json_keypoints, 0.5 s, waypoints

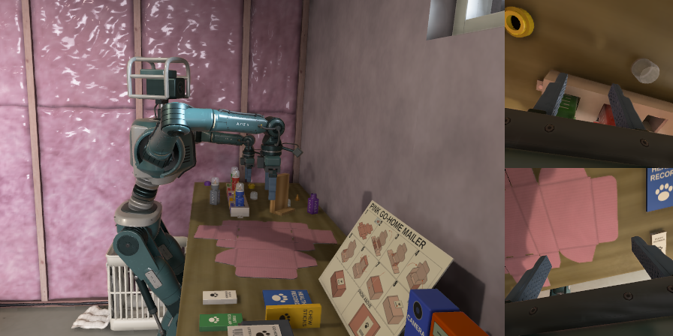R 434 -416 1081, 0 0 -100, 0 -100 0, 110. L 416 482 908, 0 0 -100, 12 -99 0, 57. Base. Camera 283 -1680 1424, 7 98 -21, 100 -6 4
{"right": {"points": [433.6, -415.6, 1201.4, 433.7, -350.5, 1081.4, 433.7, -480.5, 1081.3]}, "left": {"points": [416.4, 481.7, 1028.3, 420.5, 443.5, 908.3, 411.5, 520.3, 908.4]}, "base": [0.0, 0.0, 0.000]}

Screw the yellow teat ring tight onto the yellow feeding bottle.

{"right": {"points": [433.7, -415.6, 1201.1, 433.7, -350.5, 1081.1, 433.7, -480.5, 1081.1]}, "left": {"points": [442.2, 591.0, 996.3, 473.7, 568.3, 876.4, 411.0, 613.7, 876.3]}}
